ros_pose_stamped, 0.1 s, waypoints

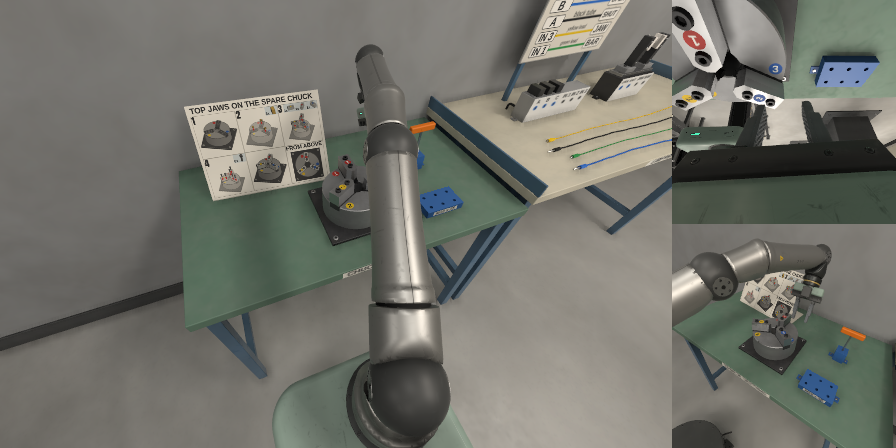R 604 -257 1006, -48 -7 -87, 13 -99 1, 42. Camera 4 123 1487, 60 -23 -77, -36 -93 0
pose: {position: {x: 0.6037, y: -0.2571, z: 1.0060}, orientation: {x: 0.966, y: 0.062, z: -0.250, w: 0.021}}
gripper: {position: 0.0422}

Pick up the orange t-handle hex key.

pose: {position: {x: 0.6296, y: -0.2994, z: 1.0124}, orientation: {x: 0.989, y: -0.100, z: -0.111, w: -0.009}}
gripper: {position: 0.0482}
